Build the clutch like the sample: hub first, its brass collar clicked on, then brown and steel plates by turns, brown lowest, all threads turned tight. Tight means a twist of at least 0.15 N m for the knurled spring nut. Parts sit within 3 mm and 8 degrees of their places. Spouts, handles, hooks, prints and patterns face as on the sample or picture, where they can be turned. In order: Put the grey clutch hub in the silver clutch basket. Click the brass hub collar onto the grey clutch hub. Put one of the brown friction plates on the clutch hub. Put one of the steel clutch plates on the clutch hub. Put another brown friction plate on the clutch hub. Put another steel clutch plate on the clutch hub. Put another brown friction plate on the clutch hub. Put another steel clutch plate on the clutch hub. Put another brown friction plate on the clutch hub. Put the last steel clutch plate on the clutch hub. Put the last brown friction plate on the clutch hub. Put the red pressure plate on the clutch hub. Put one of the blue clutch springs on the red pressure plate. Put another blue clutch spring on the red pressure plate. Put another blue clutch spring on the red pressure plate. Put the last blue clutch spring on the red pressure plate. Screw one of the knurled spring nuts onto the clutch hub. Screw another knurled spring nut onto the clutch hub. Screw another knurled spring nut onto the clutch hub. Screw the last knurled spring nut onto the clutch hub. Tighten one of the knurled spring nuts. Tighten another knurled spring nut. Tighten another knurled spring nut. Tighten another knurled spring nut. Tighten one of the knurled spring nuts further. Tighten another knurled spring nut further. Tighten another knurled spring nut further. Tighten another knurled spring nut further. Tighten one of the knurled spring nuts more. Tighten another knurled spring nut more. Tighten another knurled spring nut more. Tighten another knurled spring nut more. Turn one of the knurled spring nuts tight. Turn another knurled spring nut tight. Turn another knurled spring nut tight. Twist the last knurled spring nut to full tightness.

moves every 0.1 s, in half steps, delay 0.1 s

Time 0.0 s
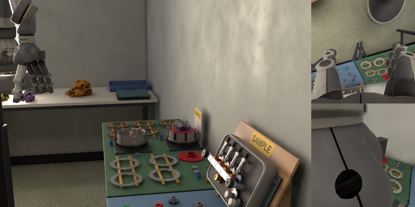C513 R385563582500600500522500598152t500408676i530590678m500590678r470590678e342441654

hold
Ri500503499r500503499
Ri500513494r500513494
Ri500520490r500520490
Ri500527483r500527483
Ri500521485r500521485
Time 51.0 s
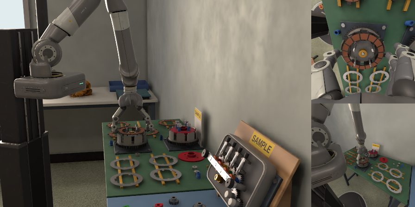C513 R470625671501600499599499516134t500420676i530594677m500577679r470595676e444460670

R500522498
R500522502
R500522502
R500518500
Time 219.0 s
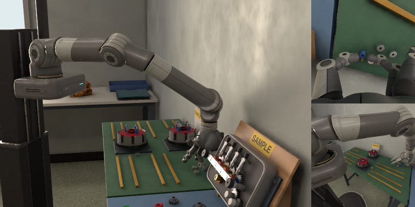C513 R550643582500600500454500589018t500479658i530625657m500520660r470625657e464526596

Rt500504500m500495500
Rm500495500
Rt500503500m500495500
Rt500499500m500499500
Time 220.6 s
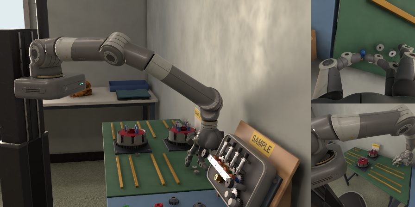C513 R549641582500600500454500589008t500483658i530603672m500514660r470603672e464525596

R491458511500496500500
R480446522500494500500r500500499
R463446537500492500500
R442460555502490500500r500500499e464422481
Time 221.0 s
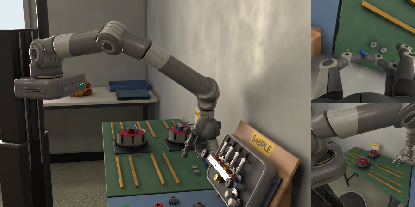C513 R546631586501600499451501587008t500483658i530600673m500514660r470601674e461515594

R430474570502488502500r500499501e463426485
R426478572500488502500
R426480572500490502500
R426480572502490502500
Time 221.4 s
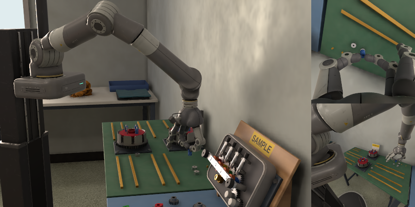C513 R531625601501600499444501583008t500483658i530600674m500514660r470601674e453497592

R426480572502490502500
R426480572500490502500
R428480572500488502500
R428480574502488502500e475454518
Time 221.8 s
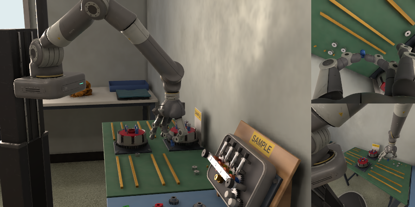C513 R514620617501600499437501578008t500483658i530600674m500514660r470600674e448483595

R428480572502490502500e478458520
R426480570500490502500e480456526
R426478572500488502500
R428480572500488502500
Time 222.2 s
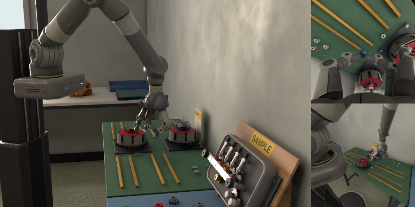C513 R498616633501600500431501572008t500483658i530600674m500514660r470600674e443472601

R428480572502490502500
R428480572502490502500
R428480570500488502500
R428480572500488502500
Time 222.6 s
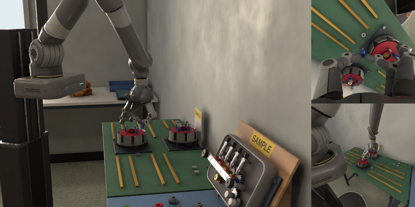C513 R482611649500600500425500566008t500483658i530600674m500514660r470600674e438463610

R435486566502490500500
R444494553502492500500
R461504537500494502500
R478512524500496502500
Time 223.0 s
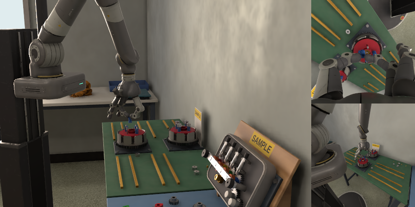C513 R469609661501600500421501561008t500483658i530600674m500514660r470600674e436456620

R489512513
hold
hold
hold
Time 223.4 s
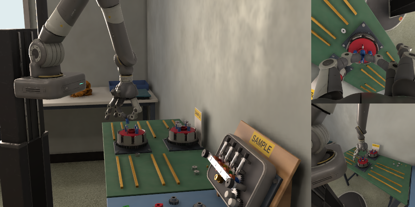C513 R466611665500600500420500560008t500483658i530600674m500514660r470600674e438456623

R500500500
hold
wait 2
R500506498
R498514498
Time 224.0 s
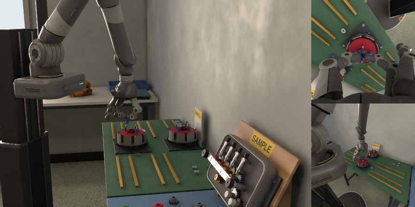C513 R466611665500600500420500560008t500483658i530600674m500514660r470600674e438456623

R498520496
R498524496e520516498
R498526498
R500526498
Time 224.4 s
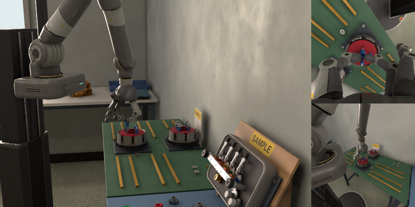C513 R465615664500600500420500560008t500483658i530600674m500514660r470600674e441459623

R500526500
R500526502
R498522500
R500516500
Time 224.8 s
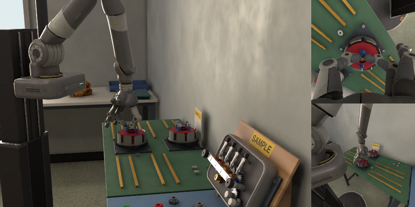C513 R465621664500600500420500560008t500483658i530600674m500514660r470600674e446463625

R500508500
hold
hold
R498500496
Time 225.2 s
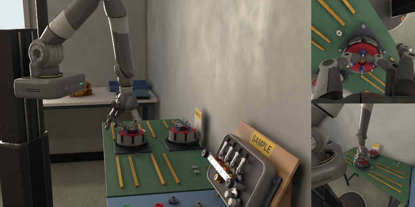C513 R465623664500600500420500560008t500483658i530600674m500514660r470600674e448464626

R498502496
R498502498
Rt500502499m500496498
Rt500501500m500499500
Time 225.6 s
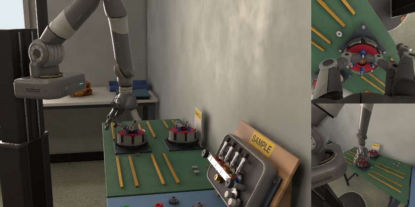C513 R465623664500600500420500560008t500483658i530600674m500514660r470600674e448464626

Rt500499500m500501500
Rt500498500m500502500
Rt500496500m500504500
Rt500496500i500507496m500505500r500507496
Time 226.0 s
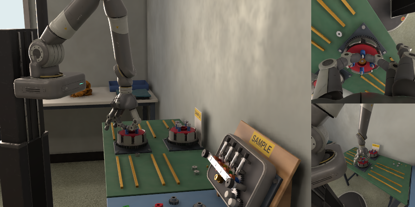C513 R465623664500600500420500560010t500481658i530600674m500515660r470600674e448464626

Ri500515491m500504500r500515490
Ri500516490r500516490
Ri500514490r500516489
Ri500510492r500510492
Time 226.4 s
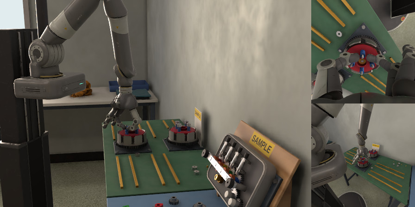C513 R465623664500600500420500560017t500478658i530615665m500519660r470616664e448464626

Ri500507494r500506495
Rr500505496
hold
Ri500501499r500502498
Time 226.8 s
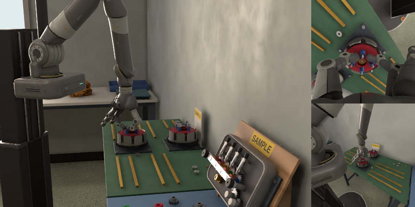C513 R465623664500600500420500560018t500478658i530623658m500519660r470623658e448464626

R500490498i500501499
R500478498t500496500m500504500
R505462494m500505500
R517454485500498500500
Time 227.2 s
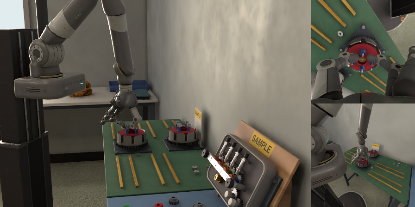C513 R465621664500600500420500560019t500477658i530624657m500520660r470624657e446463625

R543466464
R566484446
R579498437
R583504431500498500500
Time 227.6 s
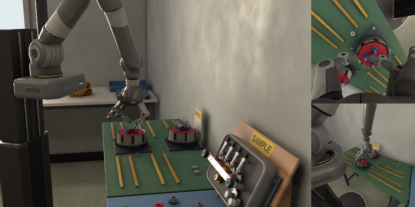C513 R476614655500600500419500559027t500474658i530624657m500524660r470624657e440460617

R581506431
R581504431
R583504431500498498500
R583504433e513542459
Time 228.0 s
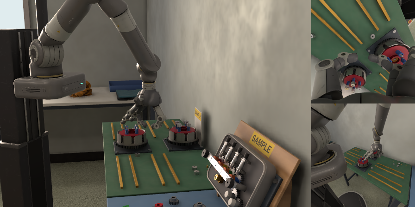C513 R494615639500600500418499558027t500474658i530624657m500524660r470624657e442468606

R583504433
R583504431
R583504433498498498500
R581506433
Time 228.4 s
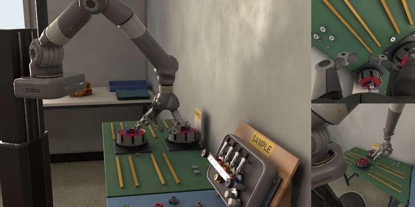C513 R513616624500600501418499557027t500474658i530624657m500524660r470624657e445478597

R581506433500498498500
R579510433
R568524444498498498500
R553540457
